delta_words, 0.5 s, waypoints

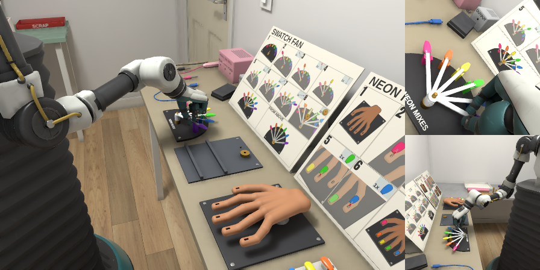R -36 475 837, 5 100 4, 72 -6 69, 0, tips 15 38 125, 16 55 126, 7 44 65, -10 42 57, -21 41 52. Base. Camera 1299, 0 54 84, 100 0 0

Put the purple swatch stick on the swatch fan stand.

R left 2 down 2 away 1t501509497i501492497m500500500r500500500l501499501 B500500500
